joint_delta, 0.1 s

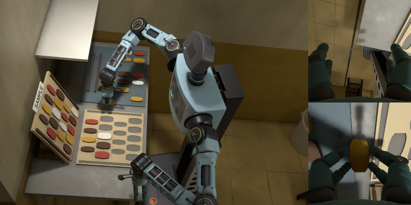R joints 62 66 -96 109 68 -66 -29, 390 -290 62, -1 -1 -100, 22 98 -1, 33, tips 19 -25 130, 19 24 131, -19 25 131, -19 -25 131. L joints 35 80 -55 136 -110 83 -35, 322 271 171, 0 0 -100, 0 -100 0, 112, tips 19 66 131, 19 -66 131, -19 -66 131, -19 66 131. Torso joints 799. Base. Camera 524 830 1628, -20 -55 -81, -97 20 11

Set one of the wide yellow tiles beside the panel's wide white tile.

R500385512479479458589485t500505498i500491498m500490497r500509497 L500501500500500499500500 B500500500
